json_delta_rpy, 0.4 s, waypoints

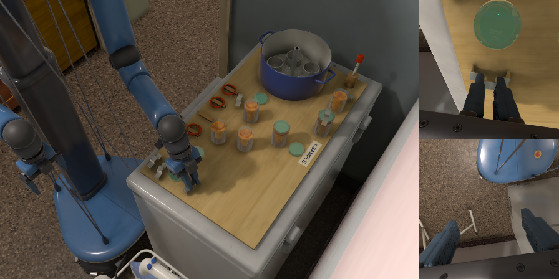R 174 -216 953, 0 0 -100, 0 100 0, 94. L 511 44 898, 32 -7 -95, 20 98 0, 18. Base. Camera 922 -406 2000, -34 46 -82, 81 59 -1

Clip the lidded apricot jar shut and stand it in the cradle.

{"right": {"position": {"x": 0.0, "y": 0.1, "z": 0.0}}, "left": {"position": {"x": 1.7, "y": 5.3, "z": 14.8}, "rotation": {"roll": 0.0, "pitch": 0.0, "yaw": 0.2}, "grip": 0.00}, "base": {"forward": 0.1, "left": 0.0, "turn_left": 0.0}}
